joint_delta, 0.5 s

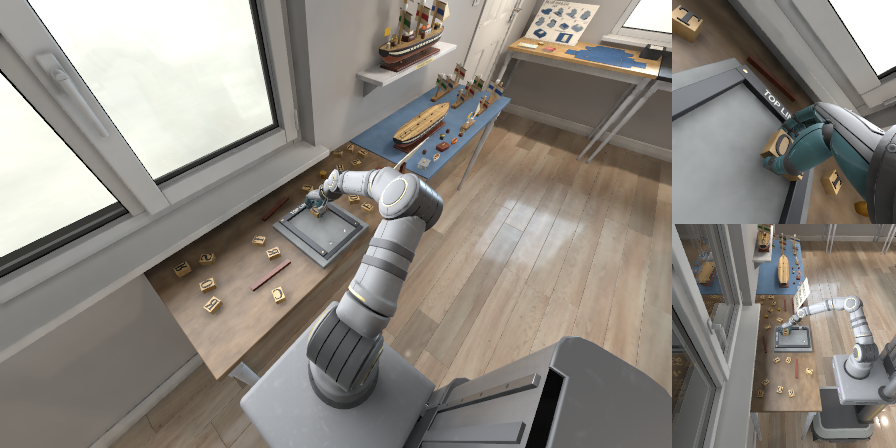R joints 85 56 50 93 -22 23 -41, 462 -319 35, 1 1 -100, 100 0 1, 34, tips 12 15 104, 18 62 105, 3 62 105. Torso joints 490. Base. Head -48 50. Camera -9 100 699, 43 -48 -76, -75 -67 0

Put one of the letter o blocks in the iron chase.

R500501500500500500500508t500496500i500505500m500504500 B500500500 E500500
